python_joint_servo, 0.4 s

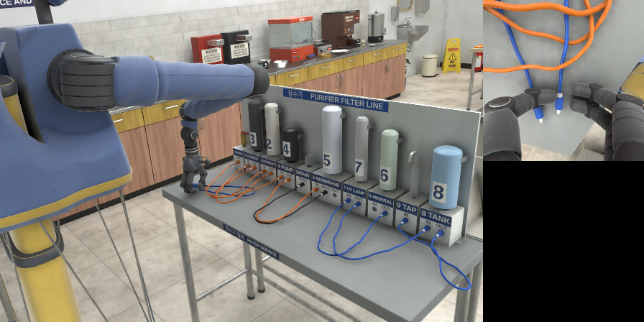R joints 82 -3 -113 95 -69 -10 -18, 562 214 7, -1 -1 -100, -90 -44 2, 22, tips 0 -23 158, 15 21 160, -15 21 160. Torso joints 867. Camera -225 -1323 788, 52 77 -36, 81 -59 -8
arm.servo_j([1.424, -0.044, -1.966, 1.667, -1.203, -0.173, -0.316])
arm.gripper.move(0.022)
arm.move_thumb(0.000, -0.023, 0.158)
arm.move_index(0.015, 0.021, 0.160)
arm.move_middle(-0.015, 0.021, 0.160)
torso.move(0.867)

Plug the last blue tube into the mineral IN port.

arm.servo_j([1.416, -0.046, -1.971, 1.652, -1.194, -0.178, -0.328])
arm.move_thumb(0.000, -0.024, 0.158)
arm.move_index(0.015, 0.022, 0.160)
arm.move_middle(-0.015, 0.022, 0.160)
